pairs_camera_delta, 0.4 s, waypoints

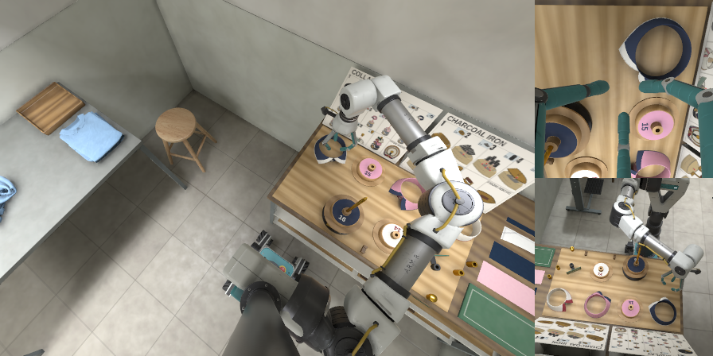R 276 -133 918, 8 33 94, 90 -42 8, 42, tips 0 -27 200, 24 14 200, -24 14 200. Base. Camera 1037, 0 -36 -93

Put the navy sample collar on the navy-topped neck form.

position x=-22 y=-52 z=+131 rotation rx=-0.7 ry=+4.1 rz=+24.6 grip=+1 index index_x=+0 index_y=+0 index_z=+0 middle middle_x=+0 middle_y=+0 middle_z=+0 | base forward=+0 left=+0 turn_left=+0.0
